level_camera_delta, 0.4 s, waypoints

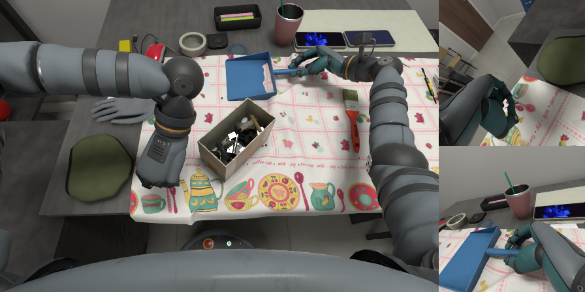R 220 473 489, -79 61 4, 5 0 100, 9, tips 15 35 124, 23 58 125, 6 59 125, -10 43 56, -22 42 51. L -116 438 155, 0 100 5, 47 -5 88, 0, tips 18 -39 104, 20 -52 108, 7 -44 64, -10 -43 57, -22 -42 52. Camera 508, 0 89 45, 100 0 0

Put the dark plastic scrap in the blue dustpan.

R500500500500500500491t501514495i499493497m499491495r500500500l500500500 L501479555513549500500t500499500i501504497m500500501r500500500l500500500
